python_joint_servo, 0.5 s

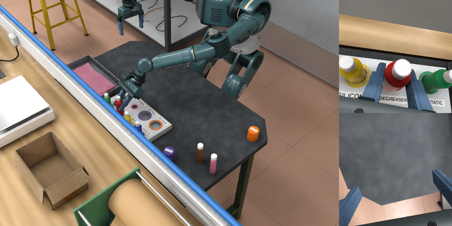R joints 115 60 -105 117 -77 84 -35, 411 -235 165, 8 9 -99, 100 0 8, 110. L joints 94 15 -111 57 -110 42 53, 736 105 92, 69 -7 -72, -9 -100 1, 31. Torso joints 321. Base. Camera 1327 1142 1212, -45 -54 -71, -76 65 -1
right.servo_j([2.001, 1.052, -1.826, 2.042, -1.346, 1.466, -0.612])
right.gripper.move(0.110)
left.servo_j([1.642, 0.259, -1.933, 0.989, -1.919, 0.740, 0.924])
left.gripper.move(0.031)
torso.move(0.321)
base.move(0.000, 0.000, 0.000)

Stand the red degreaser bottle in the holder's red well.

left.servo_j([1.603, 0.208, -1.927, 0.900, -1.913, 0.711, 0.890])
left.gripper.move(0.028)
